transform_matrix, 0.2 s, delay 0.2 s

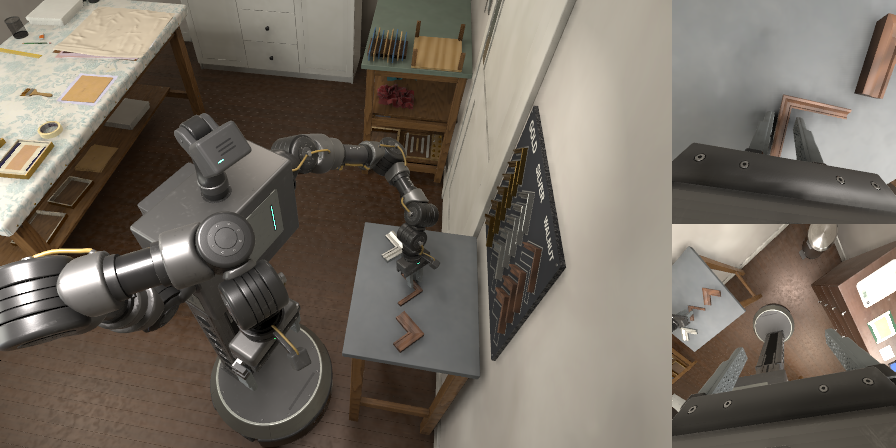R 393 -234 1476, 0 0 -100, 0 -100 0, 110. L 448 378 890, 24 -10 -97, -39 -92 0, 28. Base. Camera 643 -410 2198, -34 52 -79, 84 54 -1
right matrix: 1.000 0.000 0.000 0.393 0.000 -1.000 0.000 -0.234 0.000 0.000 -1.000 1.476; gripper: 0.110
left matrix: 0.888 -0.392 0.239 0.448 -0.379 -0.920 -0.099 0.378 0.259 -0.003 -0.966 0.890; gripper: 0.028
base: 0.000 0.000 0.000

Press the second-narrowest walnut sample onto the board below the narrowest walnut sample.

right matrix: 1.000 0.000 0.000 0.393 0.000 -1.000 0.000 -0.233 0.000 0.000 -1.000 1.476
left matrix: 0.888 -0.392 0.240 0.448 -0.379 -0.920 -0.099 0.378 0.259 -0.003 -0.966 0.879; gripper: 0.000
